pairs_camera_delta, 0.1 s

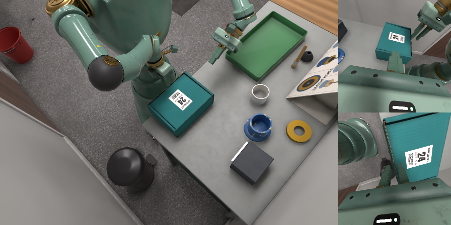R -15 -135 1069, 27 51 82, 65 53 -54, 20. L 175 -211 1013, -56 78 28, -69 -62 37, 0. Base. Camera 1053, -13 -39 -91

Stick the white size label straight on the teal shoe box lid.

R: position x=-17 y=-16 z=+25 rotation rx=-2.3 ry=+2.6 rz=-0.4 | L: position x=+18 y=-28 z=-3 rotation rx=+0.0 ry=-0.1 rz=+0.4 | base forward=+0 left=+0 turn_left=+0.0
